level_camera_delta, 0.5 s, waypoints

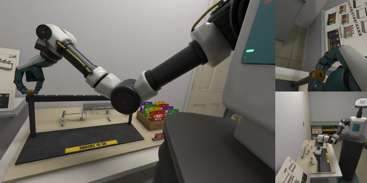R -378 165 459, 0 100 0, -99 0 -12, 21, tips 16 32 123, 24 67 125, 6 69 125, -10 40 65, -21 39 58. Base. Camera 1230, 3 24 97, 99 -14 0

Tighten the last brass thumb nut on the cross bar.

R500500501501630499484t502525490i499486496m500485495r500500494l501501495 B500500500
